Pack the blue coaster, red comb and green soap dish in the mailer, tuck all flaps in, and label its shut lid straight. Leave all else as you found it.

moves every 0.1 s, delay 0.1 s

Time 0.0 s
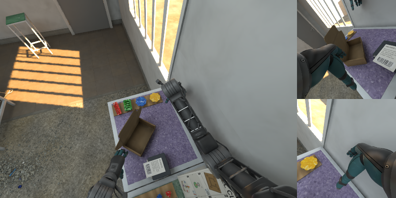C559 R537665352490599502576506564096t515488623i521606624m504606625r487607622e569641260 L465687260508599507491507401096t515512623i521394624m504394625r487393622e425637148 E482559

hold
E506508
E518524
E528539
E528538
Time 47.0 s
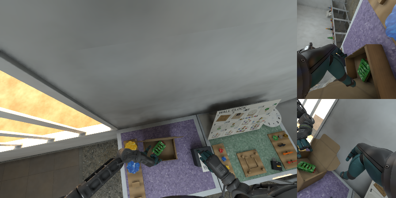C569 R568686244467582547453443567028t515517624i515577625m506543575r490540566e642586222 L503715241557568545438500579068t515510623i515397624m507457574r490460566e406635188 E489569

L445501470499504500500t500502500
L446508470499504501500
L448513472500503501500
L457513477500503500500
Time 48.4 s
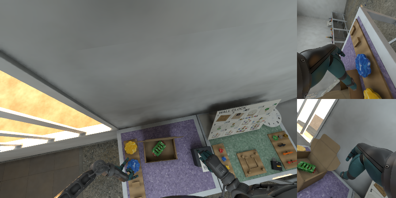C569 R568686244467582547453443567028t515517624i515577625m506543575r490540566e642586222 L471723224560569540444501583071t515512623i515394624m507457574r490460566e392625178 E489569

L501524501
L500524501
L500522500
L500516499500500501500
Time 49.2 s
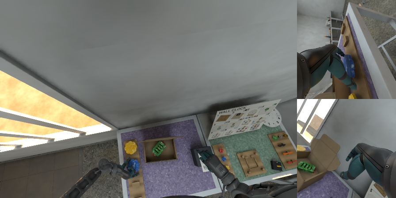C569 R568686244467582547453443567028t515517624i515577625m506543575r490540566e642586222 L472736224559570541443500582071t515512623i515394624m507457574r490460566e400631181 E489569

Lt500496501i500510502
Li500511502
Lt500492501i500509501
Li500506500
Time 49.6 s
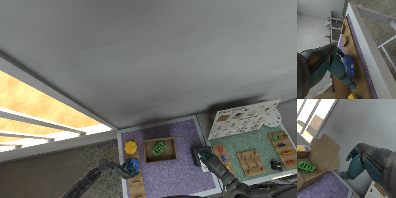C569 R568686244467582547453443567028t515517624i515577625m506543575r490540566e642586222 L472736224559570541443500582062t515508624i515404625m507457574r490460566e400631181 E489569

Lt500495500i500505500
Lt499500500i500501500
Lt500495501i500504501
Lt500490502i500509501m500500497r500500497
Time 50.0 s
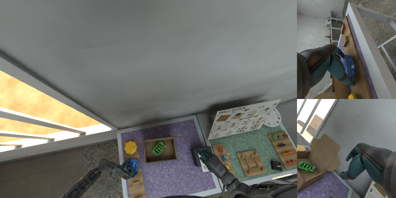C569 R568686244467582547453443567028t515517624i515577625m506543575r490540566e642586222 L472736224559570541443500582057t515504624i515408625m507457574r490460566e400631181 E489569

Lt500487502i500512501
Lm500500497r500500497
Lt500489501m500500497r500500497
Lt500490501i501512501m500500497
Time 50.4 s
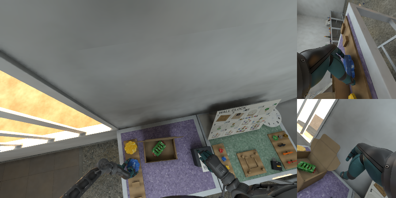C569 R568686244467582547453443567028t515517624i515577625m506543575r490540566e642586222 L472736224559570541443500582054t515502625i515408626m507456571r490460563e400631181 E489569

Lm500500497r500500497
L500499500
L500494501m500500497r500499497
L500486500
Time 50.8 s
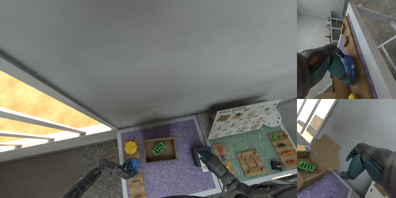C569 R568686244467582547453443567028t515517624i515577625m506543575r490540566e642586222 L472736224559570541443500582054t515502625i515408626m507456567r490460559e399630181 E489569

L501474500m500500497r500499498
L503465501
L511463507501499499500
L522468513m500499499r500499499
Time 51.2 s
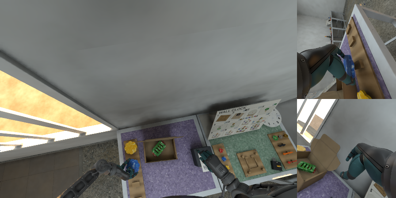C569 R568686244467582547453443567028t515517624i515577625m506543575r490540566e642586222 L473724225559570541443500582054t515502625i515408626m507456564r490458557e392625179 E489569

L535477520501498499500
L544485526501498498500
L549491529501498498500
L549495530501498499500
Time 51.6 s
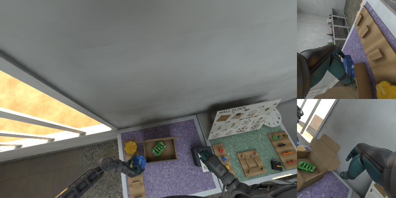C569 R570690242467582547453443567028t515517624i515577625m506543575r490540566e645590220 L490720232559568543441500581055t515502625i515408626m507455563r490457556e400634182 E489569

L550499529501497499500
L549503528501497499500
L543509525500496500500
L534516522499495501500e536515514
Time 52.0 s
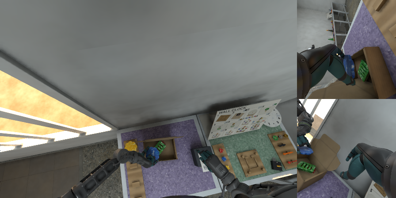C569 R568686244467582547453443567028t515517624i515577625m506543575r490540566e642586222 L507715245559567546438500579055t515502625i515408626m507455563r490457556e408637191 E489569

L521526514497493503500
L511532507495491505500
L503533504495491506500
L500528502496492505500
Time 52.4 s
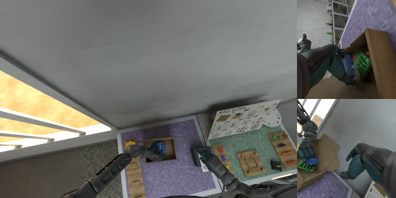C569 R568686244467582547453443567028t515517624i515577625m506543575r490540566e642586222 L517727252550572549429501571055t515502625i515408626m507455563r490457556e424643196 E489569

L500520502498495503500
L500512501499497502500t501492501i500509500
L499505501t500497500i500503500
L499502500t500501500i500499500
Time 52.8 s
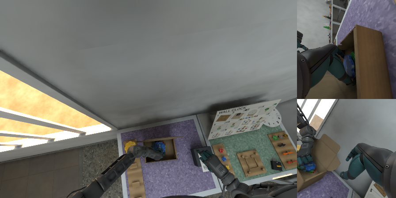C569 R568686244467582547453443567028t515517624i515577625m506543575r490540566e642586222 L517735252543575549425500566055t516502625i515408626m507455563r490457556e428643197 E489569

Lt499503500i500497500
Lt500504500i500496501
hold
Lt500501500i500496500m500501505r500501504
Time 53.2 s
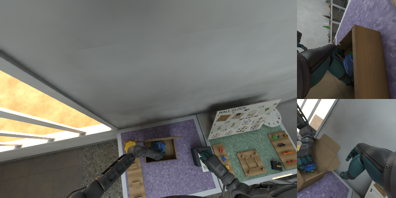C569 R568686244467582547453443567028t515517624i515577625m506543575r490540566e642586222 L516735252543575550425500566061t515506625i515404626m507455563r490457556e428643197 E489569

hold
Lr500501503
hold
hold
